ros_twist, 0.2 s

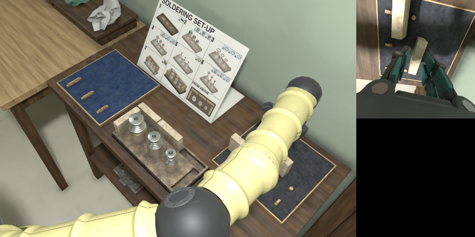R 824 -605 129, 0 1 -100, 95 -30 -1, 36. Camera 199 -687 977, 49 36 -79, 60 -80 0

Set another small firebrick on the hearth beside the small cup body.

twist: {linear: {x: 0.010, y: -0.033, z: -0.041}, angular: {x: 0.00, y: 0.00, z: 0.00}}
gripper: {position: 0.036}
